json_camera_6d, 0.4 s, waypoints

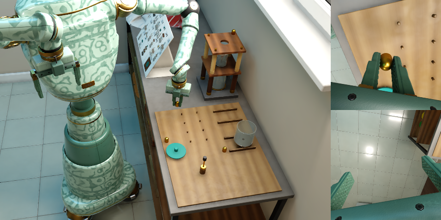R -328 -71 1107, -3 72 69, 85 -35 40, 110. L 58 -32 1728, -3 72 69, 97 18 -15, 19. Base. Camera 1314, 3 -71 -70
{"right": {"position": [-0.328, -0.071, 1.107], "rotation": [-0.527, -0.602, 0.600, 0.849, -0.348, 0.397], "gripper": 0.110}, "left": {"position": [0.058, -0.032, 1.728], "rotation": [0.236, -0.669, 0.705, 0.971, 0.184, -0.150], "gripper": 0.019}, "base": [0.000, 0.000, 0.000]}

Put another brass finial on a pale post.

{"right": {"position": [-0.328, -0.071, 1.107], "rotation": [-0.527, -0.602, 0.600, 0.849, -0.348, 0.397], "gripper": 0.110}, "left": {"position": [0.124, -0.172, 1.721], "rotation": [-0.125, -0.697, 0.706, 0.992, -0.066, 0.111], "gripper": 0.009}, "base": [0.000, 0.000, 0.000]}
